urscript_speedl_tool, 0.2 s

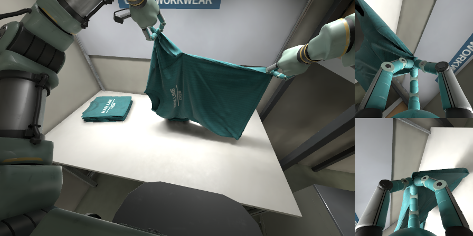R 408 209 495, 14 65 75, -42 73 -55, 2, tips 0 -10 143, 8 4 143, -7 4 143. L -90 88 590, 14 64 75, -68 -49 55, 1, tips 0 9 143, 7 -4 142, -7 -4 142. Base. Camera 681, 0 70 72, 100 0 0

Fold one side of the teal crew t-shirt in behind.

speedl(in_tool([-0.022, -0.065, -0.056, 0.00, 0.00, 0.00]), a=5) # right
rq_move(212) # right
set_thumb([0.000, 0.000, 0.000]) # right
set_index([0.000, 0.000, 0.000]) # right
set_middle([0.000, 0.000, 0.000]) # right
speedl(in_tool([-0.053, 0.044, -0.058, 0.00, 0.00, 0.00]), a=5) # left
rq_move(215) # left
set_thumb([0.000, 0.000, 0.000]) # left
set_index([0.000, 0.000, 0.000]) # left
set_middle([0.000, 0.000, 0.000]) # left
set_base([0.000, 0.000, 0.00])
